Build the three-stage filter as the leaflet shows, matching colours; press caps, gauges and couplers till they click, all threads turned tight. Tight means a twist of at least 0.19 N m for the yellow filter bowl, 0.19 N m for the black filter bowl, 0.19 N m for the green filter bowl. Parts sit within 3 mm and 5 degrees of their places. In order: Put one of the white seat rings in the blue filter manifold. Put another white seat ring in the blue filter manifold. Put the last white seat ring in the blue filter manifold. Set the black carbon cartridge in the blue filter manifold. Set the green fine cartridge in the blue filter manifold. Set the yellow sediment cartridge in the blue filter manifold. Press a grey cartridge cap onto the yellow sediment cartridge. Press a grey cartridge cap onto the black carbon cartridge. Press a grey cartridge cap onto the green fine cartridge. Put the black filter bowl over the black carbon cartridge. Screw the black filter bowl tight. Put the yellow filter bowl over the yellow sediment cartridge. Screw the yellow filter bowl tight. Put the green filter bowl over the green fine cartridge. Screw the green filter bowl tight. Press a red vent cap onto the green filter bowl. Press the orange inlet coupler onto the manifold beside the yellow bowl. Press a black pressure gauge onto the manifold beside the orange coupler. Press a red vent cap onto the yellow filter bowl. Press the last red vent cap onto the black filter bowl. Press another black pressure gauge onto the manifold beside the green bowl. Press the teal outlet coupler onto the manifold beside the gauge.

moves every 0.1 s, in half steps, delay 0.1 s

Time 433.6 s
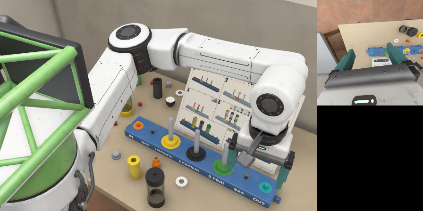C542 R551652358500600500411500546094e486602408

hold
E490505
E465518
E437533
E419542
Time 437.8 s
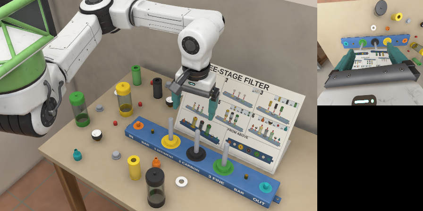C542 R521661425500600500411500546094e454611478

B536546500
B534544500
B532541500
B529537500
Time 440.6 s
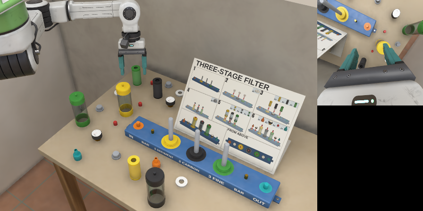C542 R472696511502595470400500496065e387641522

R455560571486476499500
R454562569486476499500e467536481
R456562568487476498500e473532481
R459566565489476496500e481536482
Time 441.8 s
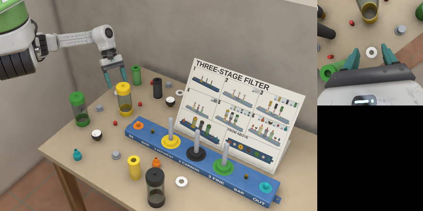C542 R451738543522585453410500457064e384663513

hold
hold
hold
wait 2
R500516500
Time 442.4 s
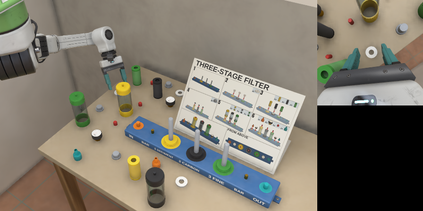C542 R451738543522586453410500457064e384663513

R500534500
R502542499
R500538497
R499524498
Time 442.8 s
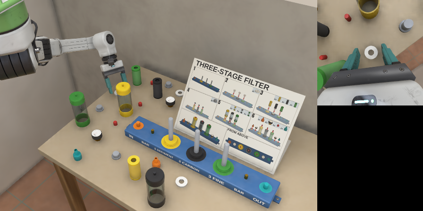C542 R451746543522586453410500457064e388667512

R500508500
hold
R502500499500500500472
hold
hold
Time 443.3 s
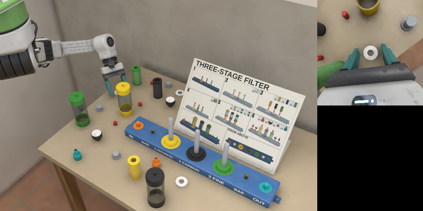C542 R451747543522586453410500457064e388667512

hold
hold
hold
hold
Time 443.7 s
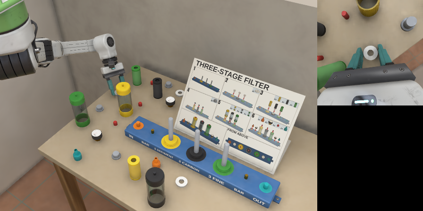C542 R451747543522586453410500457039e388667512

hold
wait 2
R500480500500500500495
R500458500
R502430499e469466513
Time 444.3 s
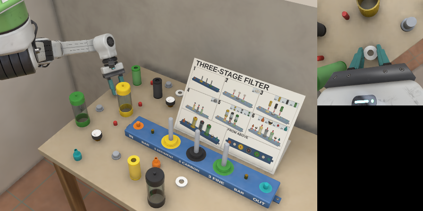C542 R451745543522586453410500457038e386666512

R505410496
R514400488
R525400481
R539412466e491464514
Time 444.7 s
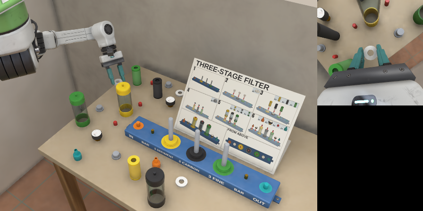C542 R453726541522586454410500457038e380658515

R553424457
R566442445
R575456440
R578470435
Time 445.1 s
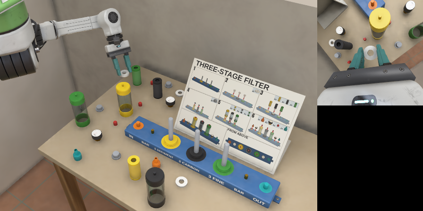C542 R465711532522586454410500457038e383654517

R578480432e540498510
R576486429
R572486424
R567486418
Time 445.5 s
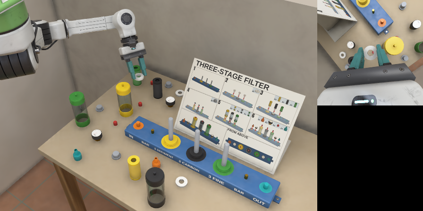C542 R482707517522586453410500457038e392654519

R561486415e541502504
R556486412e541498504
R550484409
R544484404
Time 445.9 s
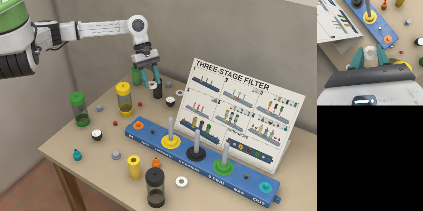C542 R495704498522586454410500457038e400654519

R539486402
R537488402
R534490402e550498499
R531494402
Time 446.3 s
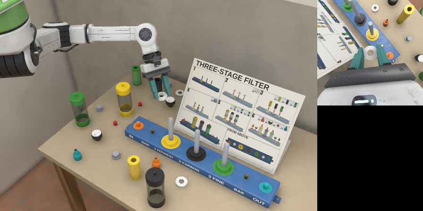C542 R503701478522586454410500457038e410655519

R528500410
R520510432
R513516460
R506512482
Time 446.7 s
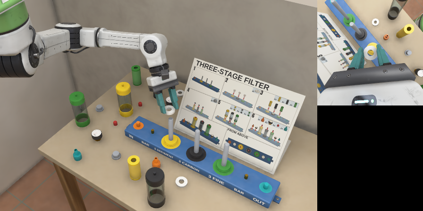C542 R508702461522586454410500457038e418657517

hold
hold
R500500500
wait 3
R500512500
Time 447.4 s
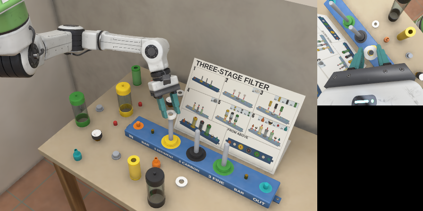C542 R509704460522586453410500457038e419658517

R500524500
R500528500
R500526500
R500540500e498516491
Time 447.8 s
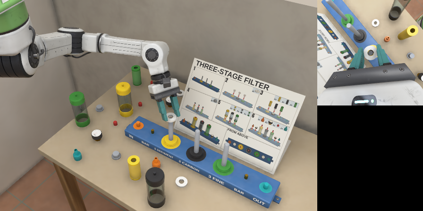C542 R509708460522586453410500457038e418661515

R500560500e498522489
R500574500
R499580498
R500576500
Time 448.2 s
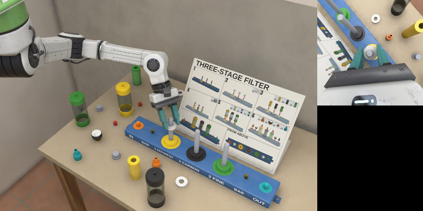C542 R509722460522586453410500457038e417668512

R500566500
R498546501e501516489
R498528501
R500512500
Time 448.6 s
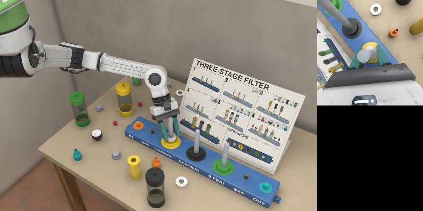C542 R509734460522586453410500457038e417672509

hold
hold
R500500500500500500519
hold
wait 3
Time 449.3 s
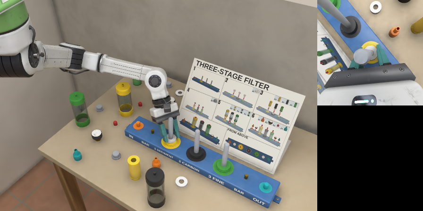C542 R509735460522586453410500457041e417672509

hold
hold
hold
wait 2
R500480500
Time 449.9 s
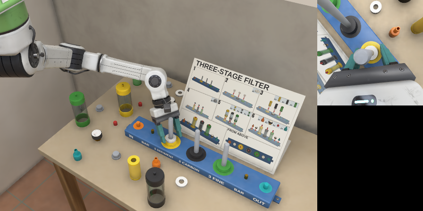C542 R509735460522586453410500457057e417672509

R500456500
R500426500
R498404501e506452529
R492394507500508500500e506442532
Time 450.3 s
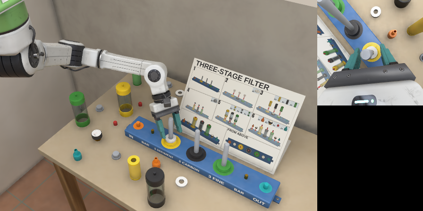C542 R509724460522586453410500457057e417666513

R482396513500520500500e505442530
R464406529498540501500
R449422545498556501500
R435448556500570500500
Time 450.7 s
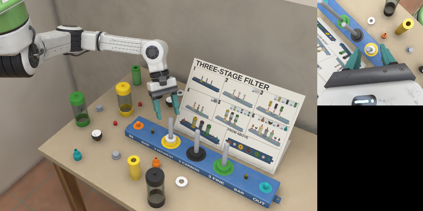C542 R503703464512586450403500476057e417654519

R428472563500576500500
R426492567498580501500e498464513
R427504569498580501500e504466510
R431512570501580502500e505468509
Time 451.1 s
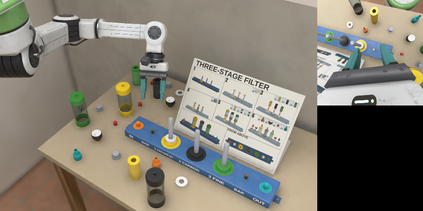C542 R488697478484586451405500531057e416647521

R434518571501580502500e508454512
R444520570500580500500e516440512
R454518569500580500500e523426512
R465516570501580502500e534438505
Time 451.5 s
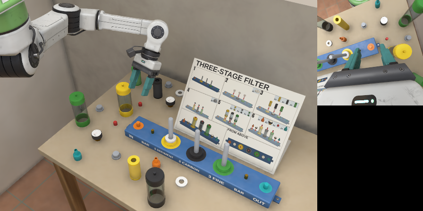C542 R476701492460586467437501578057e419635524

R477516568501578502500e530458501
R488516566500578500500e527474498
R500516564500580500507e529474496
R513516563500580500500e530476495
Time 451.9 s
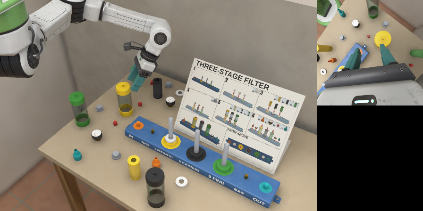C542 R471704507449586495490501600057e425628524

R524518561500578500500e532476494
R537516558502578499500e533478492
R547516554502578499500e530480492
R562516552500580500500e532482491
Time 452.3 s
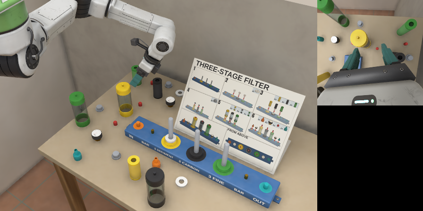C542 R477708520454586524546500589064e432623522

R572516552500578500500
R582516548502578499500
R586518544500578497500
R591524543499580498500e522496492
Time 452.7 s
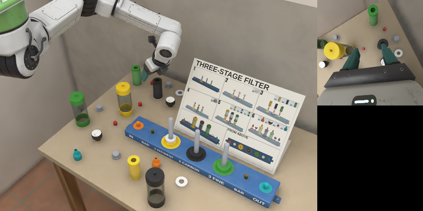C542 R493712530474586545587500549064e438622520

R591532543500580500500
R589544542500578500500
R584560536499572498500
R569578527500560497500
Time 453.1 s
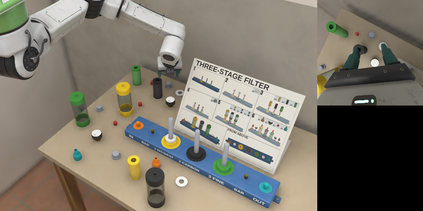C542 R512720540502586551600501494064e442627518

R551586519500544497500e518558484
R528574510499524498500
R511554504499510498500
R502530499
